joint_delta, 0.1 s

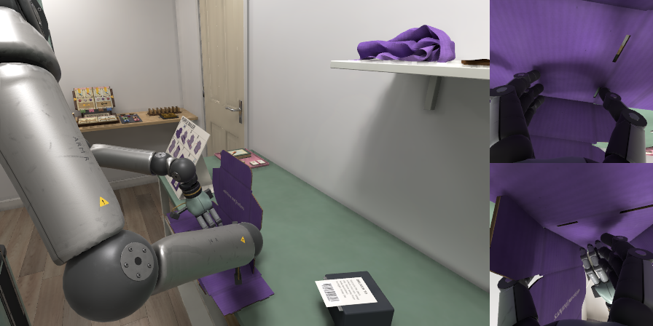R joints 10 37 -39 85 -38 -1 -73, 483 -104 47, 33 72 -62, -92 39 -3, 85, tips 0 -50 145, 23 53 147, 0 52 147, -23 53 147. L joints 6 13 -38 91 -20 -72 -31, 474 53 24, 30 -6 -95, 1 100 -6, 89, tips 0 55 145, 23 -56 147, 0 -53 147, -23 -53 147. Torso joints 914. Base. Camera 133 -746 591, 48 80 -36, 85 -52 -1

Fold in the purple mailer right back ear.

R490499502511514487500499t500501500i500500500m500500500r500500500 L503505488481514523503498t500498500i500503500m500499500r500499500 T499 B500500500
